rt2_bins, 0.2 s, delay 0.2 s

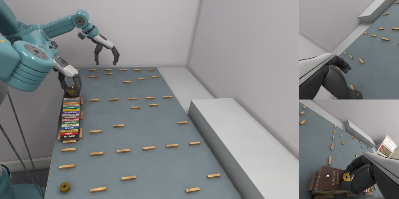R 331 117 83, 1 0 -100, 85 -53 1, 17, tips 16 32 124, 23 64 125, 7 62 125. L 483 359 103, 0 -1 -100, -100 0 0, 66, tips 15 -7 124, 21 -87 126, 4 -87 125. Base. Camera 413 -629 512, 26 81 -52, 97 -24 10

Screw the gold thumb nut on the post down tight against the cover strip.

0 128 128 128 128 128 165 205 127 124 129 128 131 128 128 130 128 128 128 128 128 128 128 81 128 128 128 128 128 128 128 128 128 128 128 128
